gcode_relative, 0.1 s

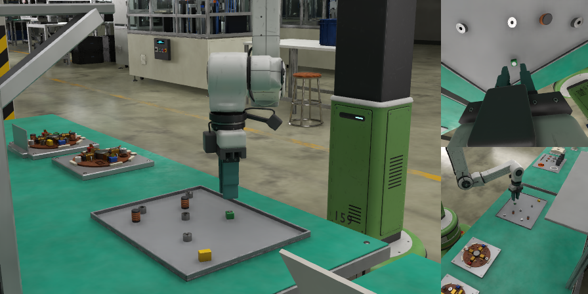R 620 208 63, 0 0 -100, -47 -88 0, 25. Base. Camera 1264 1004 411, -60 -76 -25, -78 62 -1

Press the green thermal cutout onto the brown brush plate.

G91 G1 X0.1 Y0.7 Z-1.9
